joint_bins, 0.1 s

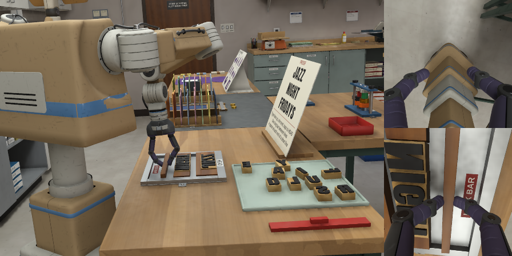R joints 94 8 -116 116 -70 -7 74, 284 -144 29, 1 -8 -100, -52 85 -7, 10, tips 0 -13 145, 0 14 146. L joints 116 46 -122 132 -69 3 -53, 299 300 117, 0 1 -100, 71 -70 0, 56, tips 0 37 146, 0 -36 147. Torso joints 502. Base. Camera -758 -905 467, 82 51 -25, 52 -86 -6

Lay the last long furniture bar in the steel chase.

127 129 127 130 129 124 129 0 128 128 128 128 128 128 128 128 128 128 128 128 128 113 128 128 128 128 128 128 128 128 128 128
